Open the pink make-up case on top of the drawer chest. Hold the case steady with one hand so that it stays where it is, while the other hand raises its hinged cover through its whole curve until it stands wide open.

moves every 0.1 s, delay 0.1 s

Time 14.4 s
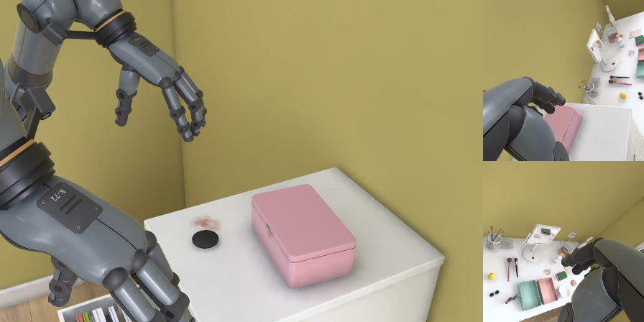C531 R475589331500600500594500467096t517487622i529606624m506607625r482607621e405566268 L470594430500600499406500533096t517513622i529394624m506393625r482393621e395608478

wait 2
Lr501511502
Lr504542495
Lr505563468
Lr504553450
Lr501526455
hold
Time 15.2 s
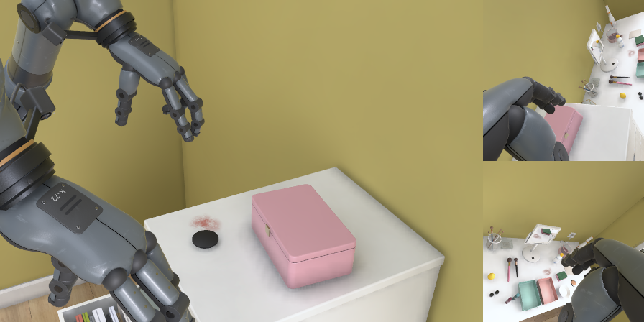C531 R475589331500600500594500467096t517487622i529606624m506607625r482607621e405566268 L470594430500600499406500533096t517513622i529394624m506393625r487455594e395608478

R500500500
Lr500499495
Rt507504501i500503499m500501500
Rt537526501i501512494m500509498r500504499
Rt558556488i503527483m500525493r499513495
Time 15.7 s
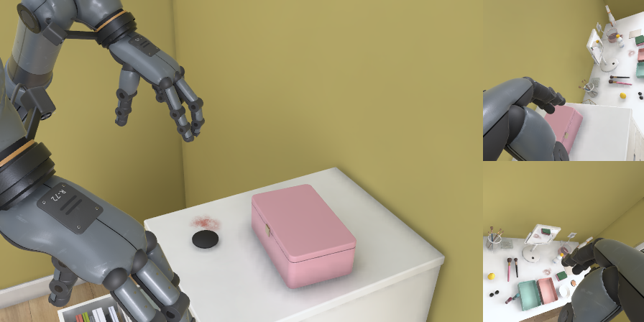C531 R475589331500600500594500467096t518488622i529606623m506607625r482607621e405566268 L470594430500600499406500533096t517513622i529394624m506393625r487460568e395608478

Rt552582468i504532476m500533487r497528485
Rt513589453i503524481m500531484r497530480
Rt484567461m500522484
Rt480533481i501506494m500509492r499509492
Rt488509497m500500499
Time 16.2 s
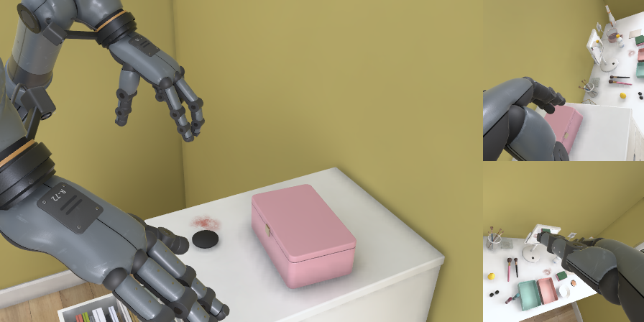C531 R475589331500600500594500467036t575590580i532636604m506647608r479639603e405566268 L470594430500600499406500533096t517513622i529394624m506393625r487460567e395608478

Rt494497507i500496503m500474516r501489509
Rt491489513i498487511m500419514r506443521
Rt483483516i497475517m500396474r509404495
Rt477484512i498482512m500420447r507411455
Rt482488508i499488507r503451440
